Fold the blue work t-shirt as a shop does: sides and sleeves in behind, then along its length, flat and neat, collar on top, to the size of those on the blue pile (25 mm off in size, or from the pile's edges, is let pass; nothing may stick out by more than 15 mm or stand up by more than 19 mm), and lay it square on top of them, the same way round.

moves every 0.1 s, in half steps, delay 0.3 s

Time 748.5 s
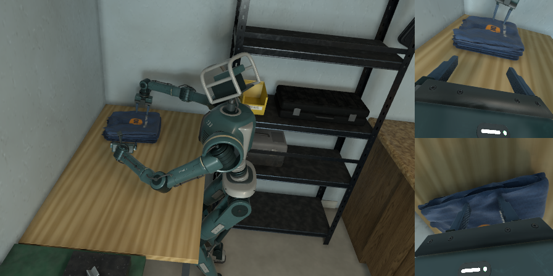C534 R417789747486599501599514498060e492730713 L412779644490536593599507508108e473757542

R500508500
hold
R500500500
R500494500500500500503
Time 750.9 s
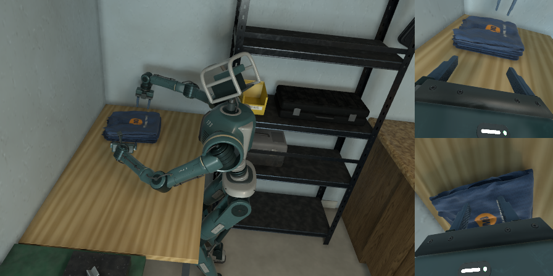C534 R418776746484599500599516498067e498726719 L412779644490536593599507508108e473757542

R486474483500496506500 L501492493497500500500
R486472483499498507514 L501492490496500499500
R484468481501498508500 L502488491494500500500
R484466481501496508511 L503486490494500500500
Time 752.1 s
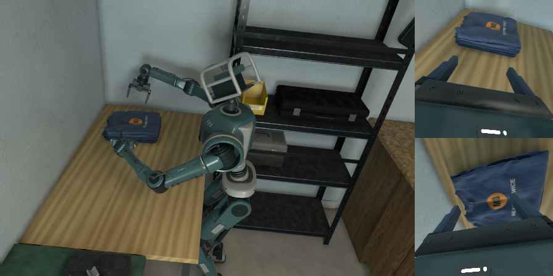C534 R410757738470595500595530503109e498722720 L414770638489546588599507509108e469750533

R487458500499498507500 L502466486490500499500
R490458499499500507500 L503464487489500498500e486460485
R490460499500500506500 L505464488489500498500
R492464501500500506500 L503462487490498499500
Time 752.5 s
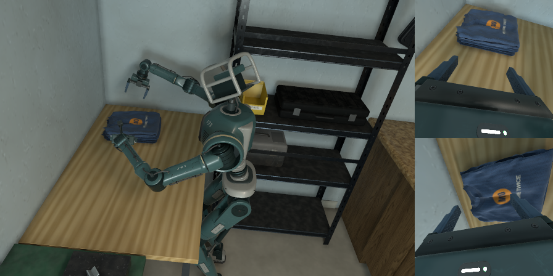C534 R407748737465594499593535504109e496719719 L414763635489552584599507508108e467744531

R493468499500498506500 L502468489492498501500
R494474500 L502474491493500499500
R494480500500500503500 L502480494493500499500
R497488500 L501486496
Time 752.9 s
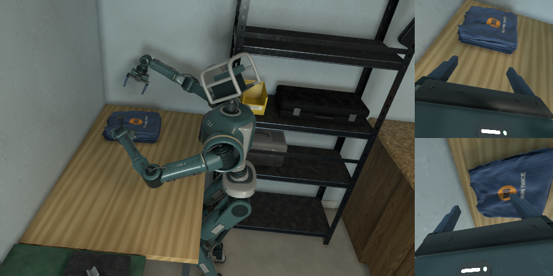C534 R406740737461592498592539504109e495716718 L415756632489559580599507509108e465736528

R500494500
hold
hold
hold
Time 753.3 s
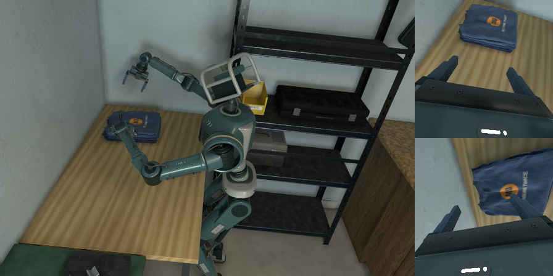C534 R405737737460592499591540504109e495714718 L415753631489561578599507508108e464734528

hold
hold
hold
hold
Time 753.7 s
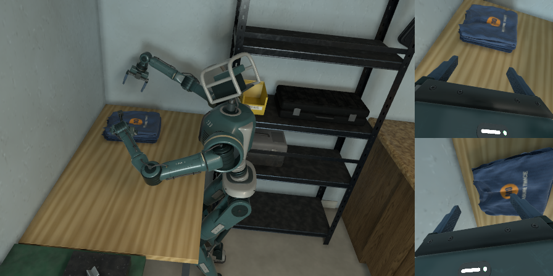C534 R405737737460591499591540504109e495714718 L415753631489561578599507508108e464734528

hold
hold
hold
hold
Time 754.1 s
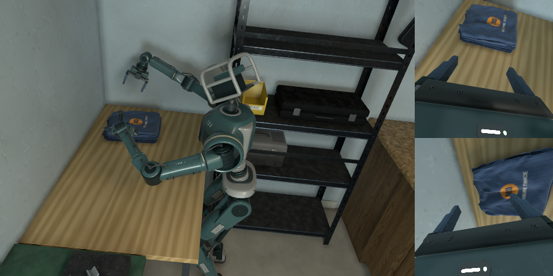C534 R405737737460591499591540504109e495714718 L415753631489561578599507508108e464734528

done
